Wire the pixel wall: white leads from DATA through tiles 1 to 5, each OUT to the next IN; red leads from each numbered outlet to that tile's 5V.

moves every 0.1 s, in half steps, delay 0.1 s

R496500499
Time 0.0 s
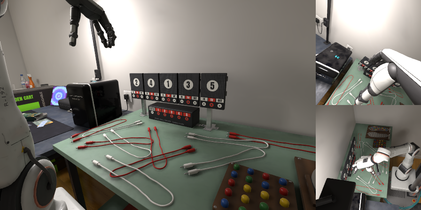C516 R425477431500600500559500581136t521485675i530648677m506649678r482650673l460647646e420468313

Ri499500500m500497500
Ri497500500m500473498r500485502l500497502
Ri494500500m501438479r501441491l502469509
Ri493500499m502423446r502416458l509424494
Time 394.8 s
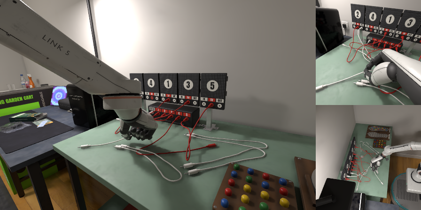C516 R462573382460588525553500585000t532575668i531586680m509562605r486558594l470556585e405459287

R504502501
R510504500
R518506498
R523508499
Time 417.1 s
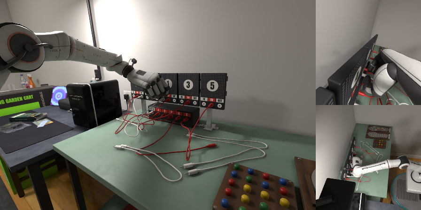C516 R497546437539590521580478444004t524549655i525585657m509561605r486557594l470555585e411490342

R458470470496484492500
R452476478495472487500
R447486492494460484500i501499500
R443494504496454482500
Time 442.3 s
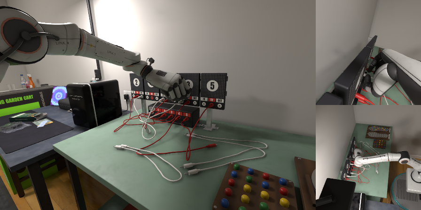C516 R520548423538590520579480442000t525551654i526584656m509562600r486557589l470556580e419486335

R464468457497492498500m500500502r500500503l500500502
R463474456492480494500
R462484460489466492500
R461496462487456491500
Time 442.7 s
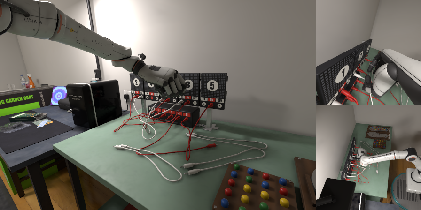C516 R514542415539590521583476449003t524549654i526585657m509561605r486557594l469556585e413474324

R459506461490448490500
R459514461491444491500
R455518460493444495500
R453522459496446499500
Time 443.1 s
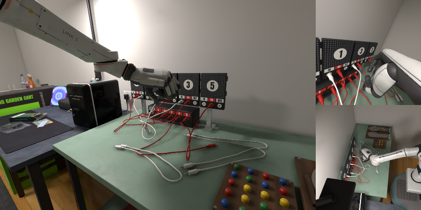C516 R504543406535589530594466491003t524549654i526585657m509561605r486557594l469556585e404463304

R454526457499446502500
R456530459499448504500
R454532457500450507500
R455536460500452510500
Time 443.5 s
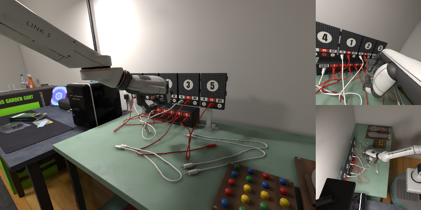C516 R494549397520590539590467529003t524549654i526585657m509561605r486557594l469556585e397458286

R456540461500454514500
R458546463497454518500
R460550464496454519500
R461556465494452523500
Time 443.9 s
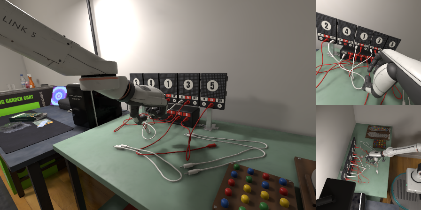C516 R482557389496591541578477559003t524549654i526585657m509561605r486557594l469556585e394457280

R463554466493452527500
R466552468492454529500
R469552471493456527500
R479542478495466521500
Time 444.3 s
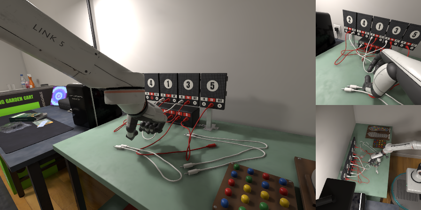C516 R472568381466589530555493583003t524549654i526585657m509561605r486557594l469556585e403458285

R489528485495478514500
R496514492497490508500
hold
hold
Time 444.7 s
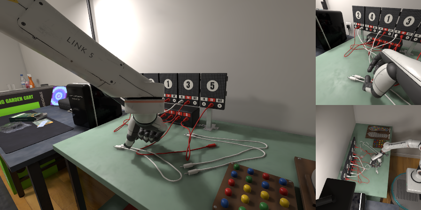C516 R469573377455587522544500590003t524549654i526585657m509561605r486557594l469556585e412461289

hold
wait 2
R488504506500498500500
R477508511500496500500
R467514516498492499500
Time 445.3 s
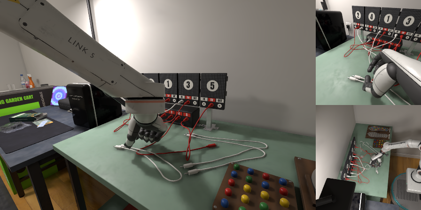C516 R469573378454586522543500590003t524549654i526585657m509561605r486557594l469556585e413461289

R463516518500492497500
R468518514501494498500
R479518509500496500500
R491520506500500500500
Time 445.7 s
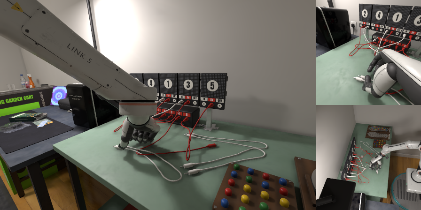C516 R462576381454587519538500592003t524549654i526585657m509561605r486557594l469556585e412461291

R498518506500504500500
R502516511500508500500
R504516515500510500500t498498503
R504516518500514500500t497497504
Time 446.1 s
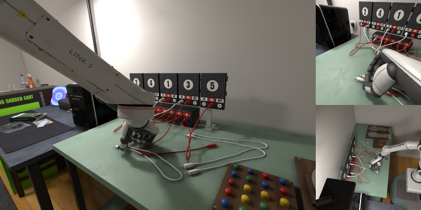C516 R462579382455587520541500591001t527551652i526585657m509561605r486557594l469556585e413461292

R508518520500516500500t496495505
R509518521500516500500t495494505
R508520520500516500500t494493506
R504520515t493492505
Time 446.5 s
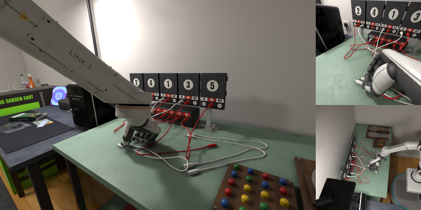C516 R465579387457587524550500587000t528553652i526585657m509561605r486557594l469556585e413462293

R500522507501504498500t493492505
R496522502501502498500t492492505
Rt491492505
Rt491491505
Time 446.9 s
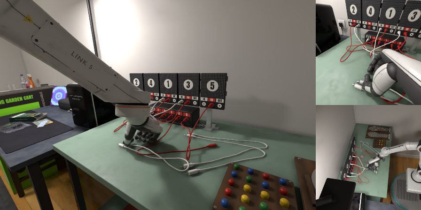C516 R466579390458587526555501584001t527551654i526585657m509561605r486557594l469556585e413462294

Rt490491504
Rt490491504
Rt489491504
hold
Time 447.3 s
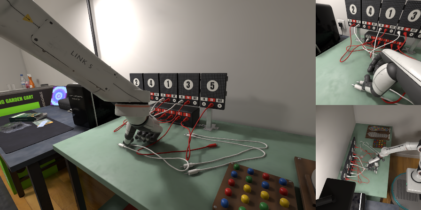C516 R466579390458587526555501584002t527550654i526585657m509561605r486557594l469556585e413462294

Rt489491504
Rt489491504
R491518496504498501500t488491504
R489512495504496501500
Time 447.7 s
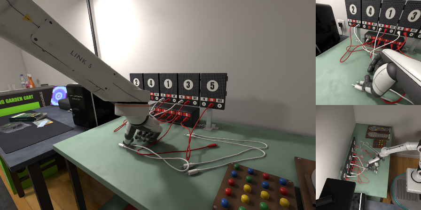C516 R466579390458587526555501584003t526549655i526585657m509561605r486557594l469556585e413462294

R485506494506494499500t489493503
R477500491506490499500
R467500484504488501500t494495502
R464502482503486500500t497496502
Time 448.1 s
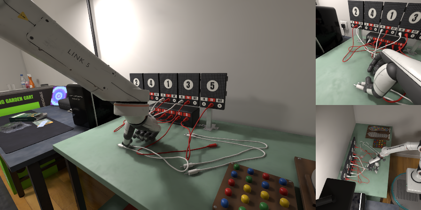C516 R465578389458587526553500585006t519546656i526585657m509561605r486557594l469556585e411461293

R467502484502488501500t501497502
R475502490502492501500t503498502
R486502495t504500501
R492502497t505501500
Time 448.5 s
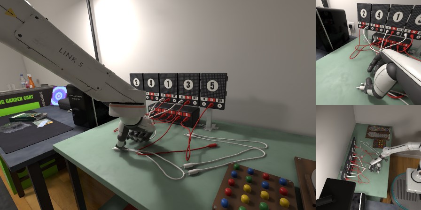C516 R458577386455586523545499589008t517544657i526585657m509561605r486557594l469556585e409461291

Rt505503499
Rt504504498
Rt502504498
hold
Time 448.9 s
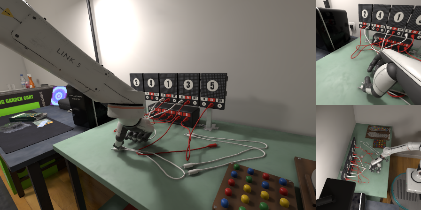C516 R457577385455586523544499590006t523546657i526585657m509561605r486557594l469556585e409460290

Rt501501499
R497502500500498500500
R491500496498494499500t501502498i500497498m500501499r500500498l501500499
R483498490498490499500t500500499i500499500m500501501r499500500l501500500
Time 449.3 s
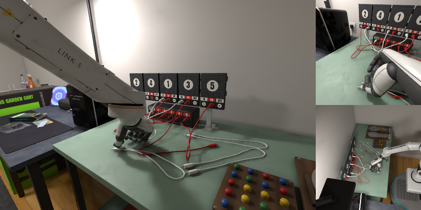C516 R457577385455586523543499590003t525549655i526585657m509561605r486557594l469556585e409460291

R473496486498484499500t500503499i500497499m500500499r500500499l500500499
R468498482497478500500t500505498i500495498m500500496r500500496l500500496
R468500479499478502500t501507498i501493497l501500496
R469504478500480500500t500498501i500502501m500500502r500500502l501500501
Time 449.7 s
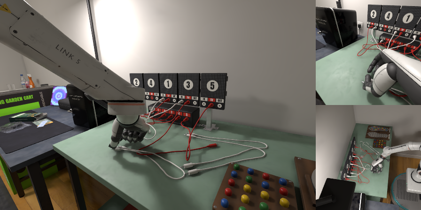C516 R452576381453587515531500595000t525553653i526581655m509562602r486557591l470556582e408460290

R471508479500482500500i499504502m500500503r500500503l500500503
R474514484499486502500m500500503
R484520491499492502500m500500502r500501501l500500501
R492524494
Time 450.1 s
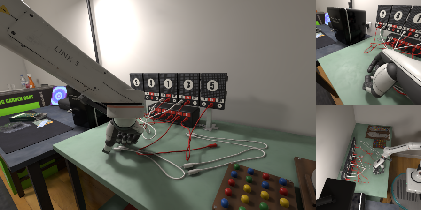C516 R446578377451587510520500598001t525550654i525583656m509562604r486557593l470556584e408460290

R497520498500498500500
R497514500
R499508502
hold
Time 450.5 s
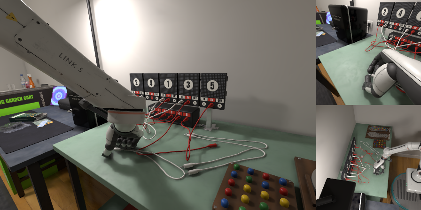C516 R446581376451587509519500598002t525549654i525584656m509561606r486557594l470556584e410461291

hold
Rt498500501
Rr499499501
R500506500
hold
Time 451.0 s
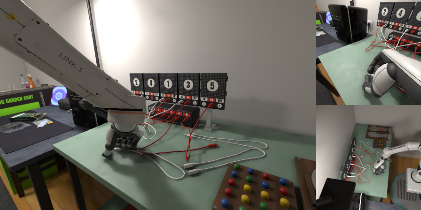C516 R446581376451587509519500598002t525550654i525583656m509561606r486557594l470556584e410461291

R503506500
Rt497500500
Rt497500501r500501500
hold
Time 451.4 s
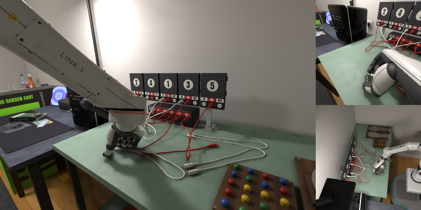C516 R447581376451587509519500598001t526550654i525583656m509561606r485556594l470556585e411461291

Rt496499501
Ri500500501
hold
Rt498504500i500495500
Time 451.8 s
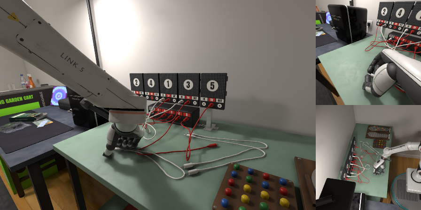C516 R447581376451587509519500598001t525551654i526583657m509561606r485557594l470556585e411461291

Rt499504500
Ri501495500
Rt499503500i500495500
Rt499503500i500495500
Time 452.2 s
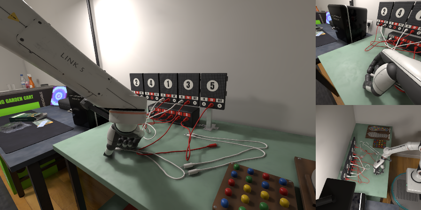C516 R447581376451587509519500598000t525554654i526579657m509561606r485557594l470556585e411461291

Ri500496500
Rt499503500
Rt499500500i500498499m500501500r500500499
Rt500503498i501496497m500500497r500500496l501500497
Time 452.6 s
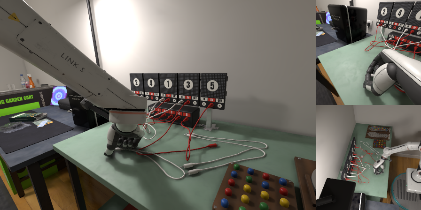C516 R447581376451587509519500598000t525556654i526575657m509561606r485557594l470556585e411461291

Rt500506496i501492495m500499495l501500496
Rt500507497m500500495r500500496l501501496
Rt500506498i501495498m500500495r500500496l501501496
Rt499502499i500498499m500500495r500500496
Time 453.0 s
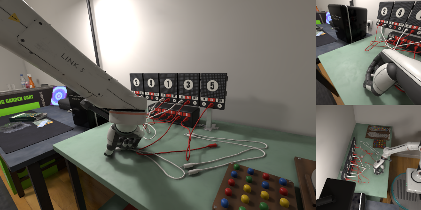C516 R447581376451587509519500598000t525557653i527573655m509561600r486557590l470557580e411461291

Rt499501500i500499500m500500496r500501496l500501497
Rm499501498
R496504499
R491504496500498500500m500501501r500501500l501499501
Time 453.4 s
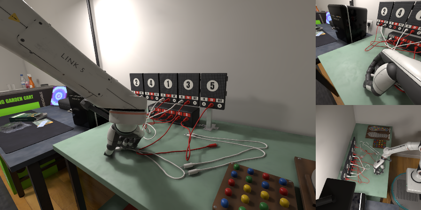C516 R447581376451587509519500598000t525556653i527573655m509562596r486557586l469558577e411461291

R483504493500494500500
R477504491500492500500
R474502489500490500500t500502500i500498499r500501501
R470502486500488500500
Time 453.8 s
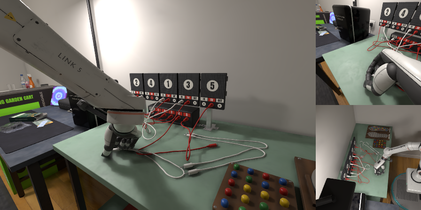C516 R444581374451587507515500599000t525557653i527573656m509563597r486558586l470557578e410461291

R469502485500488500500i500497499r500501500
R467504484499488502500t501503498i501496498m500500499r499501499l500500499
R470504483499488502500t501504498i501495498m500500498r499501498l500501498
R475504487499490502500t501505498i501494497r500501498
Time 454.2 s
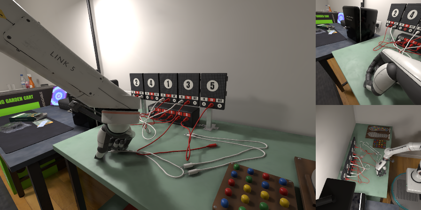C516 R439580371451587504507500600000t524557654i527574656m510563596r486559586l470557578e408460290

R481506492499494502500m500500497r500501497l500501498
R491506496t501504499i501496498m500500496r500501496l500501497
Rt500501500i500499500
Rt500500499m499500500r500499500l501500500
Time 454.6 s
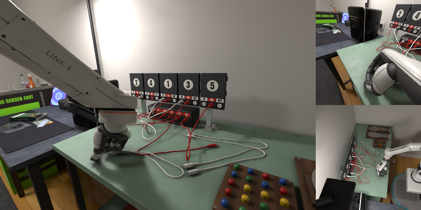C516 R436580369451587501502500600000t525557654i527573656m510563592r486560582l469558574e407460289

Rt500500499i500499499m499500503r500499502l501499502
Rm500500504r500499503l501499503
Rm500500503r500500503
R496506499m500500502r500500502
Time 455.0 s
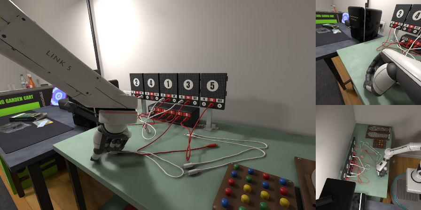C516 R436580369451587501502500600000t524556654i527574656m509562594r486559583l469558576e407460289

Rl501500501
R498498499t500499500i500501500m500500503r500499502l501499502
R504486498499502504500t500495500i499507500m500498505r500500503l501498504
R514472498499506504500t500492501i498512500m500497506r500501505l500499506
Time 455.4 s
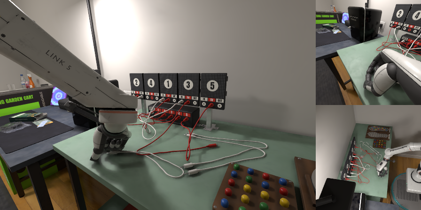C516 R436580369450587501502500600000t524555654i527575656m509562597r486559586l470557578e407460289

R523464495500508503500m500498505r500501505l500499506
R539470491500510500500m500500503r500500503l500500503
R554480490500512500500i500502500m500501502r500499502l501500502
R561488490499514502500m500501502
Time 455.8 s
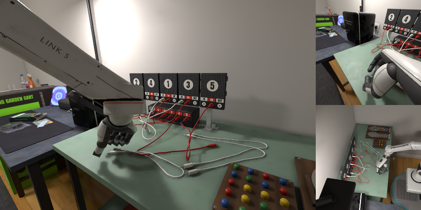C516 R443573368449586505509500600004t524548655i525586656m509560603r486559591l469556584e405459286

R561490490499514502500m500501502r500499501
R550492492500510500500m500502502r500499501
R536494494500508497500r500499501
R520498497r500499501
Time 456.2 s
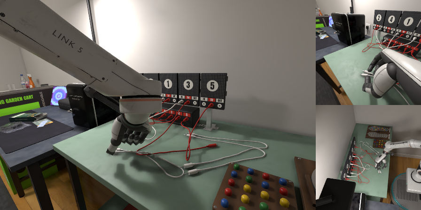C516 R455570366449586509518500598006t524547655i525587656m509561605r486558593l470556585e409460287

hold
R497502500500500500500
hold
hold
R490506503500498500500
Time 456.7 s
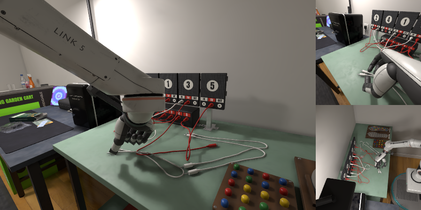C516 R457570365450586510519500598006t524547655i525587656m509562605r486557593l470556585e410460286

R482510504500494500500
R471518509498490499500
R465522512500486497500
R461524514501484498500
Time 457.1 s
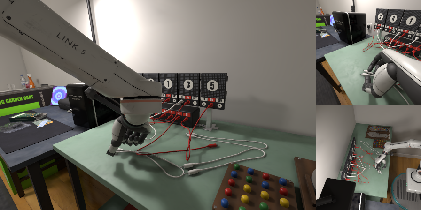C516 R453572367449586506514501599006t524547655i525587656m509562605r486557593l470556585e410460287

R462524512501486498500
R471524509500490500500
R481524506500494500500
R490524503
